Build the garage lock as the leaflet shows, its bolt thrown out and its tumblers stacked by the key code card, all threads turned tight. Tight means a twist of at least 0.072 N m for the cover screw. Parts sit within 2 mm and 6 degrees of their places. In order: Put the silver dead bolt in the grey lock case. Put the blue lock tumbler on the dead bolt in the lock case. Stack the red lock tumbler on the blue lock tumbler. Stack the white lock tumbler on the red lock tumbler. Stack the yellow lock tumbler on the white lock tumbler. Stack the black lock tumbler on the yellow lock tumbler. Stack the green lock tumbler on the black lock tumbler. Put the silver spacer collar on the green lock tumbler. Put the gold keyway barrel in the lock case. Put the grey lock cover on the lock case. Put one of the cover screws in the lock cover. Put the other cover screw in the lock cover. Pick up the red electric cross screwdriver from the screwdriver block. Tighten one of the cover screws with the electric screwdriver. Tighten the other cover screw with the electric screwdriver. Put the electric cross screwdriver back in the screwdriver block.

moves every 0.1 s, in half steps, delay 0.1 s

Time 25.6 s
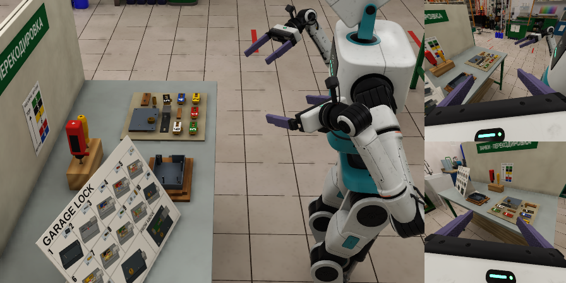C537 R541713662424538447451520585128e637746683 L552687534459541581586487550128e620720459

hold
B500500503
B500500510
B499500520
B498500531
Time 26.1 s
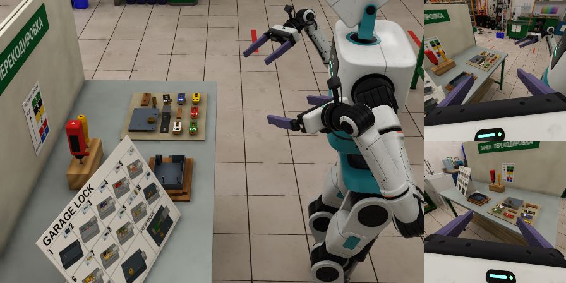C537 R539713659426538445448520583128e634746684 L553687531456541580584487553128e624720459

R500500498 B498500541
L502500498 B498500549
B498500557
B497500564
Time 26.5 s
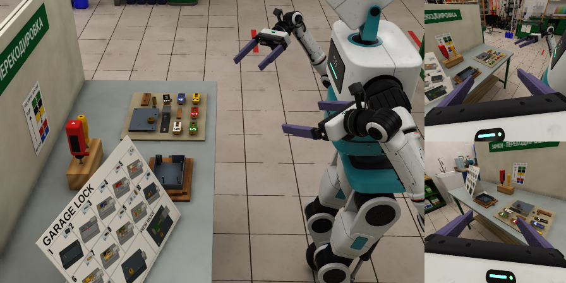C537 R528713642436538433435520573128e620746683 L565687518443541571574487566128e643720459

B497500569
B497500573
R500500498 B497499576
B497499578
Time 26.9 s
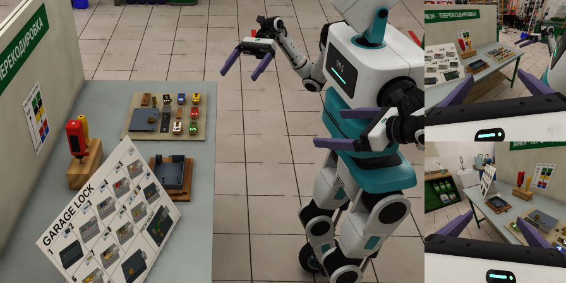C537 R519713620451538422422520559128e599746678 L580687507430541559559487580128e672720465

B497500578
B497500577
B496500575
R499500502 B497500571
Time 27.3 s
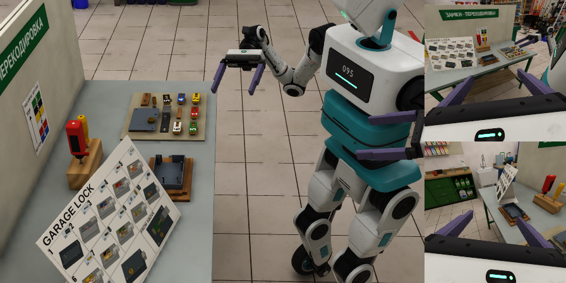C537 R515713593471538412410520539128e579746668 L601687497418541540539487591128e700720479

B497500565
B498500559
B498500552
B498500543
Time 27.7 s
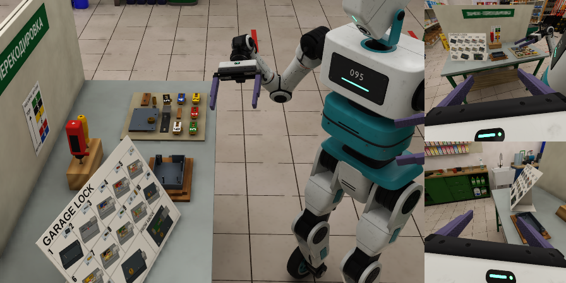C537 R516713570489538408404520520128e565746657 L620687493412541523519487597128e719720493

R499500502 B498500534
B499500525
R499500502 B499500515
R499500502 L497500500
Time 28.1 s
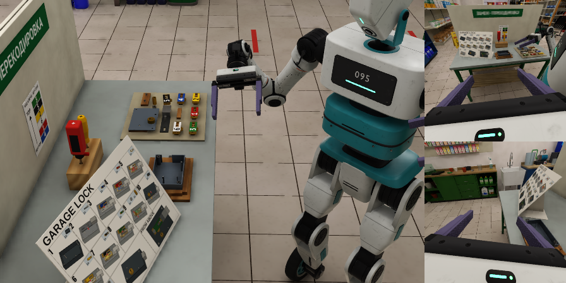C537 R518713563495538408403520513128e560746652 L626687492410541517513487598128e726720501

hold
hold
hold
hold
B502500500
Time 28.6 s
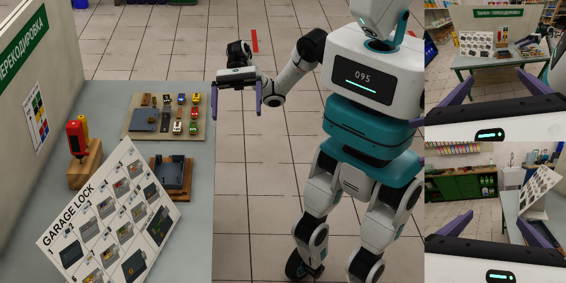C537 R518713563495538408403520514128e560746652 L626687492410541517513487598128e726720500

B509500501
B521500502
B535500503
B547500504
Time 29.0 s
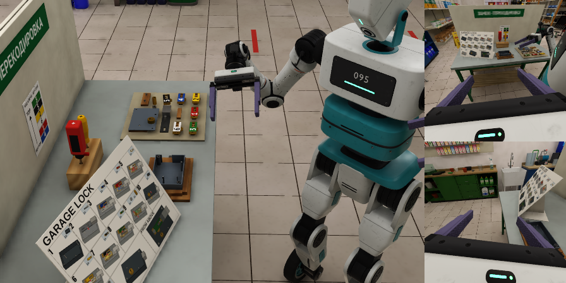C537 R514712559495538408403520513128e553746645 L622687489410541517513488598128e721720495

B555500504
B559500505
B560501505
B558501505
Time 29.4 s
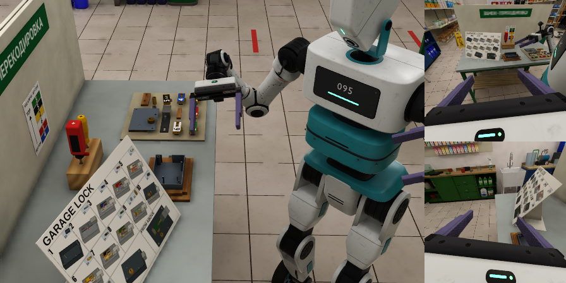C537 R496713539497538408403520512128e534746626 L605687471410541516511487599128e704720478

B554500505
B546500504
B535500503
B522500502
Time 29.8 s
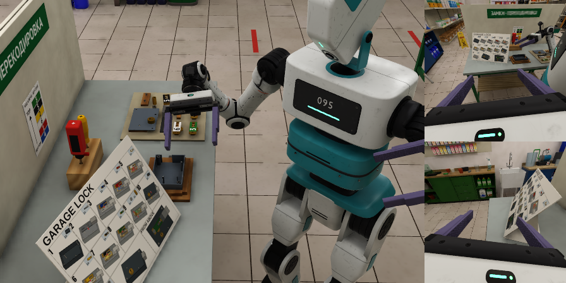C537 R480713522498538408403520510128e519746611 L590687454410541515510487599128e690720465

B509500500
B501500494
B499500483
B499500470
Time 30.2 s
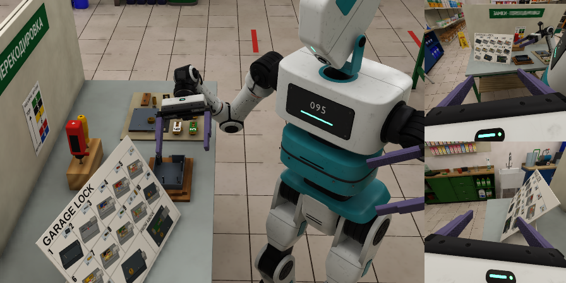C537 R478713520497538408403520511128e518746611 L587687452410541516511487599128e687720461

R497502500 B499500458
L497500500 B500500448
R500500503 B500500440
B500500433
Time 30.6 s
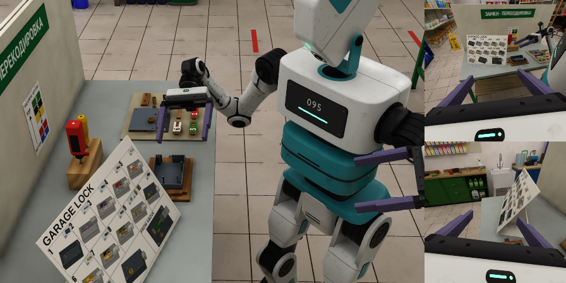C537 R476713537484538409405520525128e530746622 L574687454413541528525487596128e673720448

B499500428
B499500426
B499500426
R500500500 L500500500 B499500429
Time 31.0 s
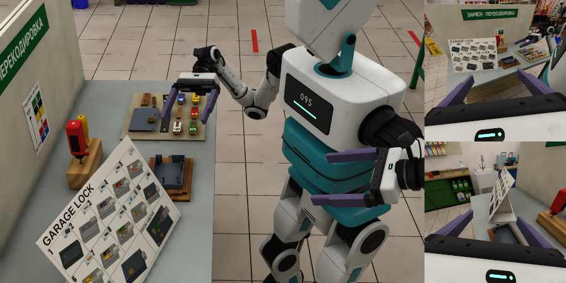C537 R477713564464538415413520545128e550746635 L555687461421541546545487588128e650720433

B499500433
B499500440
B499500450
B499500460
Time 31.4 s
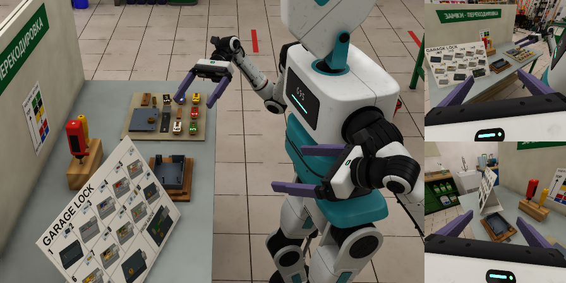C537 R485713589447538424425520563128e568746642 L539687472433541562563487576128e629720425

B500500472
R500500498 L502500498 B500500484
R498500496
hold
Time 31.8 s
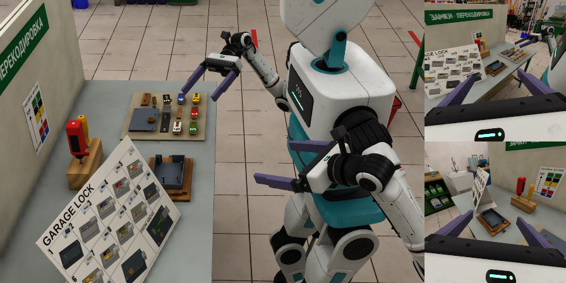C537 R488713595443538427429520567128e573746643 L535687475437541566568487573128e622720424

hold
hold
R500504508502504498500
R501510518504508496460
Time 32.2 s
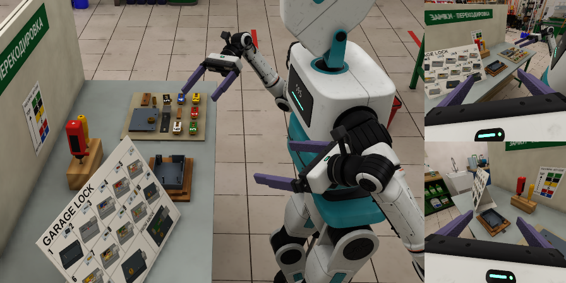C537 R487713595443538428429520567128e573746643 L535687475437541566567487573128e622720424

R500520532506514492460
R502528546511520489460
R501534556513524487460
R501536562515526485468
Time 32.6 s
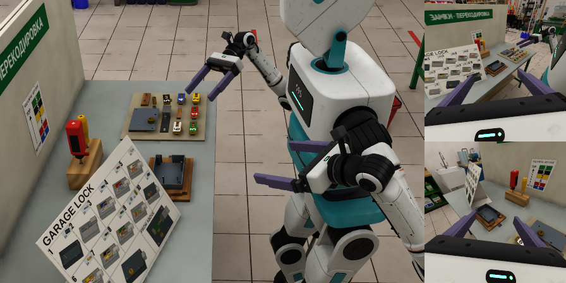C537 R488718603437547438439520577089e578745645 L535687475437541566567487573128e622720424

R503538564515528483500
R505538566515528483500
R505538566515528485500
R503538566515528485500
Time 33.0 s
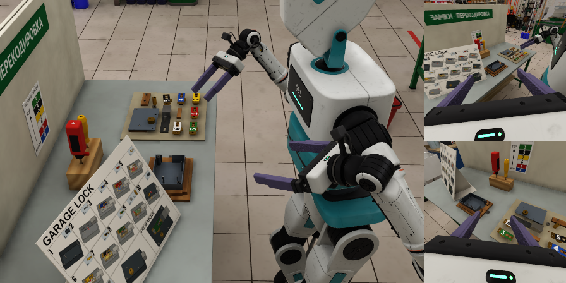C537 R489727619432562460462517591075e584742648 L535687475437541566567487573128e622720424

R505538564515528485500
R505538564517530483500
R507536566517530483500
R507536564515528485500
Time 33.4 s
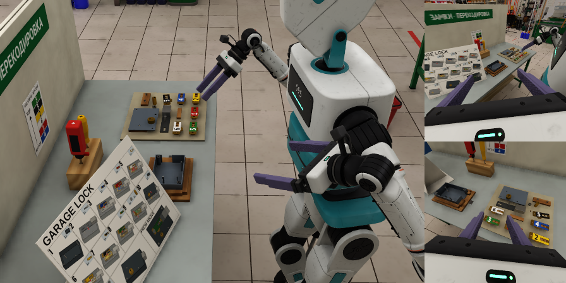C537 R490734632434572480482510598066e587739651 L535687475437541566567487573128e622720424

R507534560513526487500
R507528552513522487500
R504520538508516490500
R503512524506510494500
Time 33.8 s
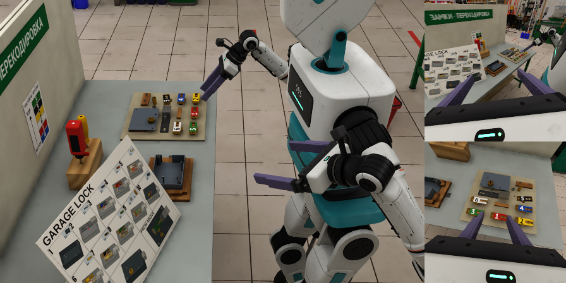C537 R491741644440580499500502600066e588737653 L535687475437541566567487573128e622720424

R501506510
R500502502
hold
hold
R492500500
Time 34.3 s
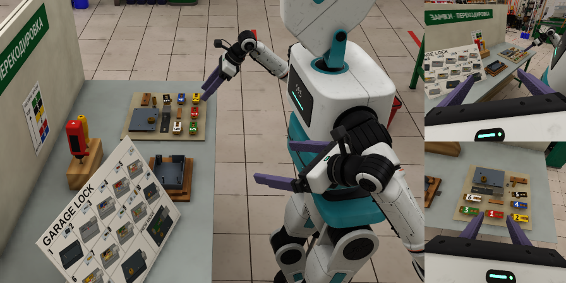C537 R491742647441581502503500600066e588737653 L535687475437541566567487573128e622720424

R480500501e480502503
R460500502500500502500
R442498503500500504500
R426498504500500504500
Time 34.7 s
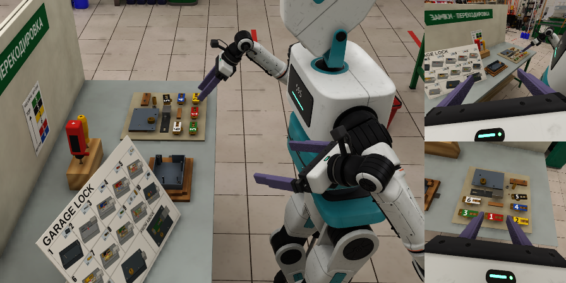C537 R485742647441580502503500600066e581736656 L535687475437541566567487573128e622720424

R416500504500500506500
R416502504
R420506502500498506500
R432518503
